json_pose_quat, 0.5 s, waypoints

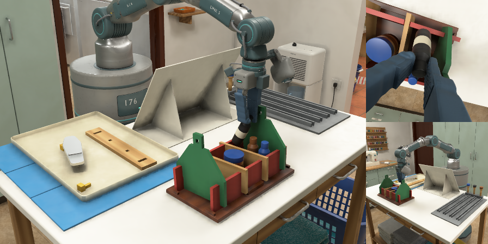R 779 9 1023, 2 -1 -100, -9 100 -1, 20. Base. Camera 1523 -844 1513, -71 57 -41, 63 78 -1
{"arm": {"position": [0.779, 0.009, 1.023], "rotation": [0.008, -0.046, 0.999, -0.003], "gripper": 0.020}, "base": [0.000, 0.000, 0.000]}

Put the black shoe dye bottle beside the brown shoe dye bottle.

{"arm": {"position": [0.782, 0.008, 1.030], "rotation": [-0.005, -0.045, 0.999, -0.004], "gripper": 0.000}}
